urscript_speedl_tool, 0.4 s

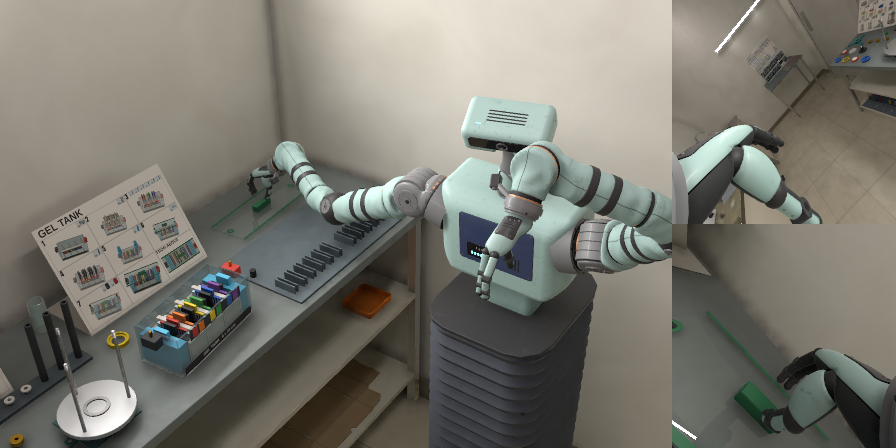R -294 1287 2208, -12 99 8, -83 -14 54, 37, tips 13 15 104, 18 64 105, 3 64 105. L 238 852 1144, 0 100 0, 62 0 78, 81, tips 13 10 103, 18 -89 104, 3 -90 105. Base. Camera 2203, -2 54 84, 100 4 0

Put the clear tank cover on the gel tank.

speedl(in_tool([-0.001, -0.006, 0.063, 0.00, 0.00, 0.00]), a=5) # right
rq_move(140) # right
set_thumb([0.000, 0.004, 0.000]) # right
set_index([0.000, -0.004, 0.000]) # right
set_middle([0.000, -0.002, 0.000]) # right
speedl(in_tool([0.000, 0.000, 0.000, 0.00, 0.00, 0.00]), a=5) # left
rq_move(0) # left
set_thumb([0.000, 0.000, 0.000]) # left
set_index([0.000, 0.000, 0.000]) # left
set_middle([0.000, 0.000, 0.000]) # left
set_base([0.000, 0.000, 0.000])
